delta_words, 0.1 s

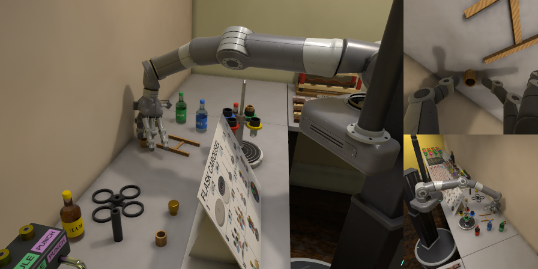R -211 622 1129, -16 98 -14, 56 -3 -83, 50, tips 0 -38 176, 30 125 157, 0 35 178, -30 124 157. Base. Camera 660, 2 47 88, 100 -3 0

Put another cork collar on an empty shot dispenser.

R up 1 tipaway 0 close 4t500504500i500499500m500495500r500500500 B500500500
